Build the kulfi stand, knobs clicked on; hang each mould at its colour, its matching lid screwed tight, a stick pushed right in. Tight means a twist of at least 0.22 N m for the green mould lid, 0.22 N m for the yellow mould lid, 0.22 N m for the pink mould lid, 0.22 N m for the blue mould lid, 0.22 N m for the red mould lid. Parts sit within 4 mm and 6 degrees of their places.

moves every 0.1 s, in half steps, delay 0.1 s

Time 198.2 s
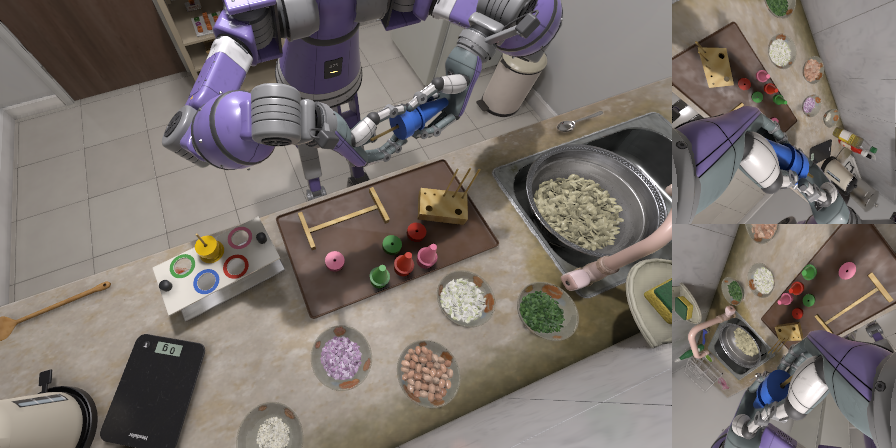C564 R525615353587501549508598484046t515512624i524573626m506573626r490540566e429633364 L533613357412511453475406525032t515477624i524431625m506430625r490457555e608629430

Rt502533492i498485496m500485494r500500497 Lt503467489i498516495m499517494
Rt502533491i498482495m500483494r500500497 Lt501487497i499506498m500507498
Rr500500497 L502500501t500501500i500499500m501500500
Rr500500497 Lt500501500i500499500m500499500
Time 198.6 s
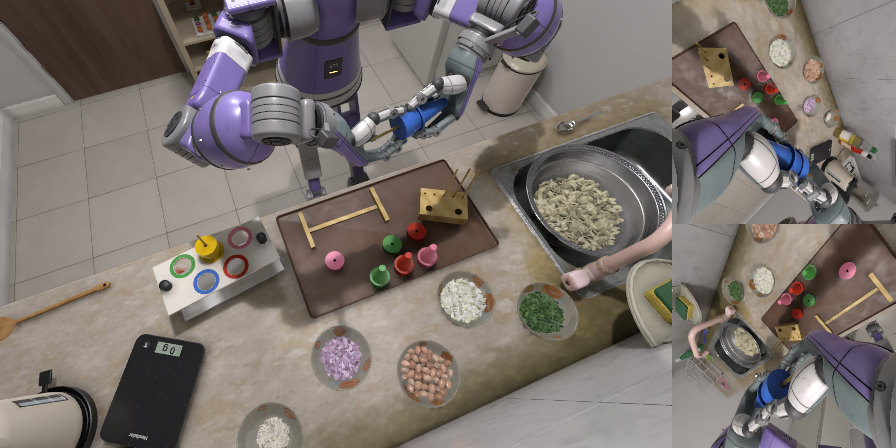C564 R525615353587501549508598484042t515515624i524572626m506573625r490540563e429633364 L533614356412511453475406525033t515478624i524431625m506430625r490457555e608629430

Rr500500497 Lt500501500i500499500m500499500
Lt500501500i500498500m500498500
Rr500501497 Lt501504500i500495500m500496500r500500501
Lt501510500i499488500m500489499r500501505
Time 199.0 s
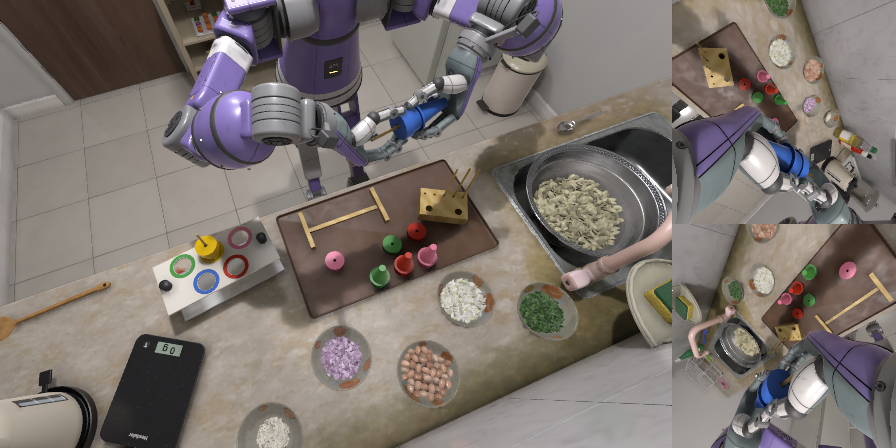C564 R525614353587501549508598484042t515515624i524572626m506573625r490540559e429633364 L533614357412511453475406525038t515481624i524428625m506427626r490457555e608629430

Lt500510500i500488500m500487499
Rt503533491r500501499 Li500492500m500492500r500501505
Lt500502500m500498500r500501505
R495500497 L505500503r500501505
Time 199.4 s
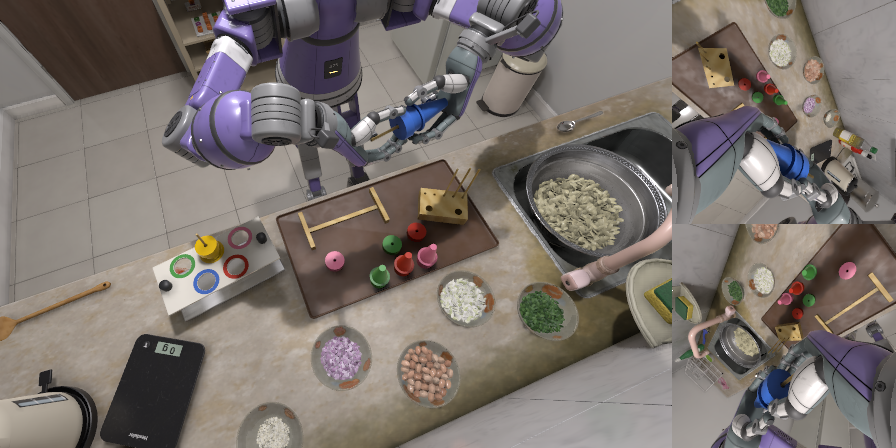C564 R525615353587501549508598484042t515515624i524572625m506573625r490541557e429633364 L533614357412511453475406525061t515491624i524416625m506415625r490458561e608629431

R486500492r500501499 L510500506m500501500r500501504
R472500484 L523500513
R460500477 L535500520499500497500
R445506471493500500500 L541508521496502491500
